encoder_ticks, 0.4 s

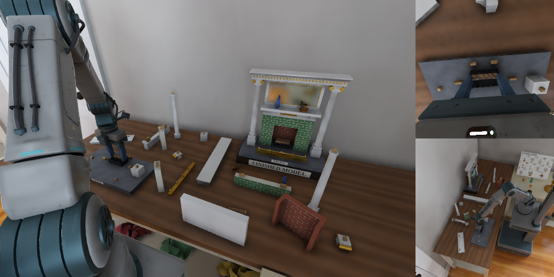R joints -41 40 -1 103 -1 37 43, 453 333 49, 1 -1 -100, -3 -100 1, 55. Torso joints 528. Base. Camera -16 -258 525, 79 33 -52, 37 -93 -2
1581,2500,2041,3218,2041,2473,2532,55,528,0,0,2048

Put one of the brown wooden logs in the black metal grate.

1582,2501,2042,3221,2042,2467,2531,70,528,0,0,2048
